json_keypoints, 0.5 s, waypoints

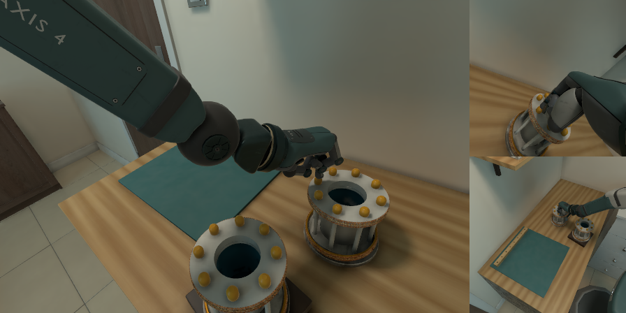R 694 -171 142, 37 -5 -93, 87 -34 36, 0, tips 21 44 80, 17 48 124, 6 44 74. Base. Camera 403 -362 425, 44 70 -57, 79 -61 -13
{"arm": {"points": [649.5, -165.7, 253.3, 685.1, -167.9, 138.2, 702.4, -174.8, 145.5], "thumb": [21.5, 44.1, 80.2], "index": [17.2, 47.5, 124.4], "middle": [6.0, 43.8, 74.2]}, "base": [0.0, 0.0, 0.000]}

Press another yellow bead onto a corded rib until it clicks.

{"arm": {"points": [656.8, -167.8, 240.4, 683.9, -167.6, 123.0, 701.7, -174.7, 128.8], "thumb": [21.5, 44.4, 80.1], "index": [17.0, 47.3, 124.3], "middle": [6.1, 43.8, 74.2]}, "base": [0.1, 0.0, 0.000]}
